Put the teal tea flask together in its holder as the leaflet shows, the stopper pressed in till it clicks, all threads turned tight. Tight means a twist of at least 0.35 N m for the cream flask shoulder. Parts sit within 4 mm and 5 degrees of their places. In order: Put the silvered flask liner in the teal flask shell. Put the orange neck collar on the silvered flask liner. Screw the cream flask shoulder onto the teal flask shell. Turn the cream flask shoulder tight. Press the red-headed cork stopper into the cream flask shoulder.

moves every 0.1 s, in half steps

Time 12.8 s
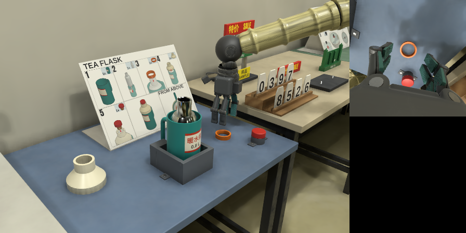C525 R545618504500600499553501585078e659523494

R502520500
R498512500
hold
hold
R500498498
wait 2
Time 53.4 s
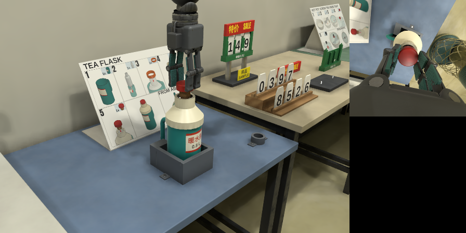C525 R509569455500600500574500433045e625492476

R500522500e496510507
R500516498
R500512498
R500512498
R500514498
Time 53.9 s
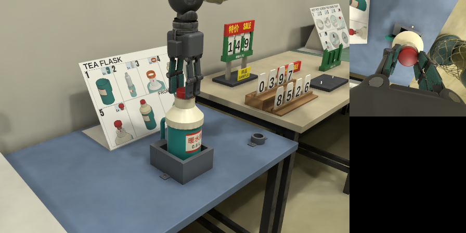C525 R509574455500600500574500433045e624493477

R500520498
R500526500
R500526500
hold
hold
R500518498
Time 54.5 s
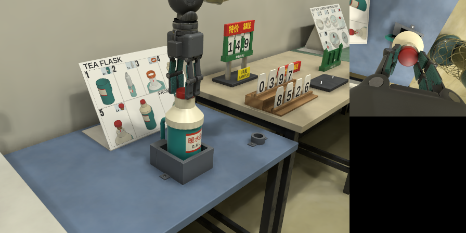C525 R509574455500600500574500433045e624493477

R500512498
R500504498e499506504
R500498498
hold
hold
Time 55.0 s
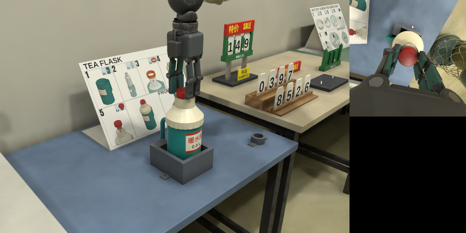C525 R509574455500600500574500433045e624493477

hold
hold
hold
R500498498500500500515
hold
hold
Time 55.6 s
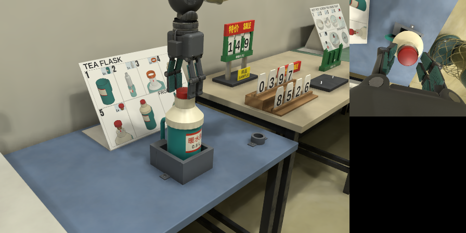C525 R509573455500600500574500433060e624493477

hold
R498490500500500500520
R498470500
R500448498e507486489
R500430498e509484488
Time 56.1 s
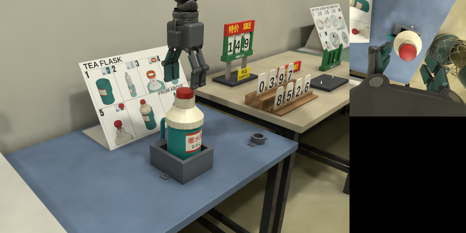C525 R509568455500600500574500433080e625491476

R500428500e507482487
R498440500e505484489
R499456498
R498470500
R500480500
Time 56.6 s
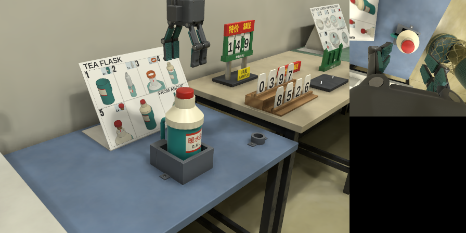C525 R509553455500600500574500433080e627487473

R500488500
R500494498
hold
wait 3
R500498500
hold
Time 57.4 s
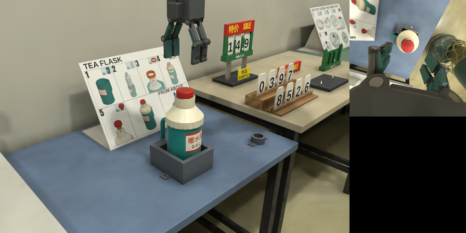C525 R509551455500600500574500433080e627487472

hold
hold
hold
hold
hold
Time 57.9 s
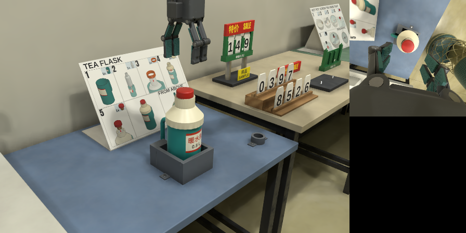C525 R509551455500600500574500433080e627487472

hold
hold
hold
hold
hold
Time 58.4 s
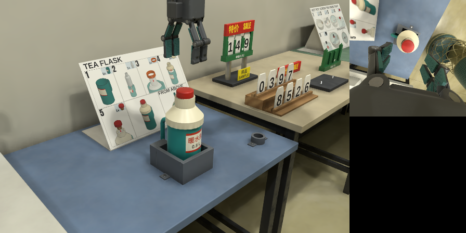C525 R509551455500600500574500433080e627487472

done
